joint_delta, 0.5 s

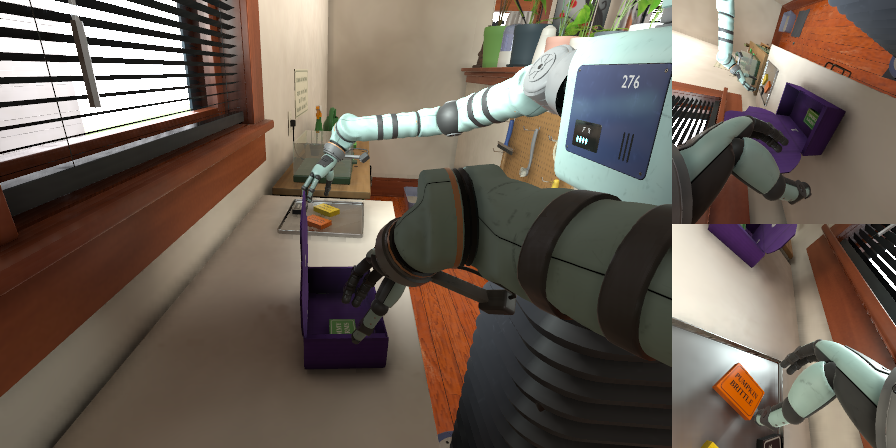R joints 35 65 -29 71 114 -62 -47, 550 -429 92, 17 -11 -98, 59 81 1, 61, tips 13 3 105, 18 76 105, 3 76 105. L joints 44 76 -52 128 79 -46 -16, 428 186 156, 42 5 -90, -11 99 1, 54, tips 12 -6 104, 18 -73 105, 3 -72 105. Torso joints 257. Base. Camera 433 537 424, 6 -92 -40, -100 -8 2

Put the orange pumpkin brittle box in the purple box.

R491418499403470535406501t500500500i500500500m500500500 L500500500501500500500501t500501500i500500500m500500500 B500500500
